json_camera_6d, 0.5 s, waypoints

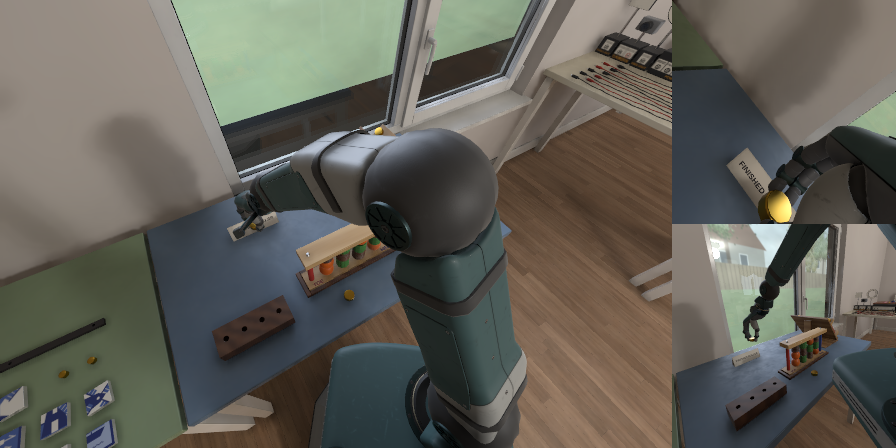R -211 0 728, -1 58 81, -68 -60 42, 22, tips 15 31 123, 24 68 125, 7 68 125. Base. Camera 1530, 0 -59 -81
{"arm": {"position": [-0.211, 0.000, 0.728], "rotation": [-0.731, 0.553, -0.400, -0.682, -0.598, 0.421], "gripper": 0.022, "thumb": [0.015, 0.031, 0.123], "index": [0.024, 0.068, 0.125], "middle": [0.007, 0.068, 0.125]}, "base": [0.000, 0.000, 0.000]}

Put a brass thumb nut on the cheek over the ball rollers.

{"arm": {"position": [-0.090, -0.044, 0.706], "rotation": [-0.855, 0.419, -0.306, -0.519, -0.695, 0.497], "gripper": 0.007, "thumb": [0.017, 0.045, 0.119], "index": [0.023, 0.060, 0.123], "middle": [0.006, 0.061, 0.122]}, "base": [0.000, 0.000, 0.000]}
